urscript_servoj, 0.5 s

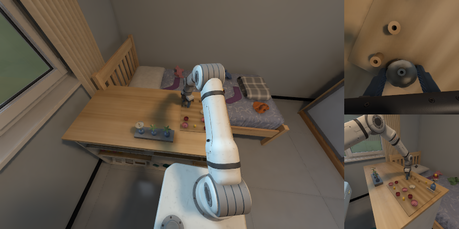R joints -15 58 77 0 45 64, 686 165 24, 0 0 -100, -76 -65 0, 57. Torso joints 533. Base. Camera -3 163 757, 60 11 -79, 17 -98 0
servoj([-0.2585, 1.0104, 1.3501, -0.0026, 0.7777, 1.1170])
rq_move(123)
set_torso([0.533])
set_base([0.000, 0.000, 0.0000])

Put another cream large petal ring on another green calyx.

servoj([-0.2745, 0.9261, 1.4057, -0.0030, 0.8062, 1.1334])
rq_move(144)
